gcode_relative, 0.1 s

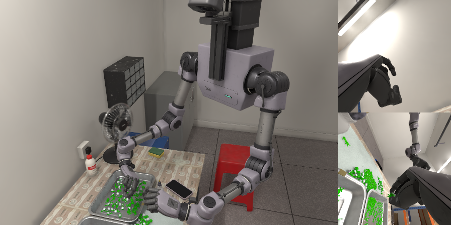R 520 -144 905, 64 39 -66, -25 92 30, 7, tips 14 34 125, 21 57 126, 5 55 125, -12 42 58, -28 39 52. L 557 83 1066, 56 -73 -40, -31 27 -91, 14, tips 15 -26 108, 23 -67 110, 5 -44 74, -11 -40 66, -27 -38 59. Base. Camera 913 704 1797, -55 -71 -45, -79 62 -2

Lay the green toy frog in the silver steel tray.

T1 G91 G1 X-2.8 Y-14.8 Z-7.4 A-2.7 B1.7 C-0.2 S0.0
T2 G91 G1 X0.0 Y3.5 Z-0.8 A0.2 B0.0 C-0.1 S13.9
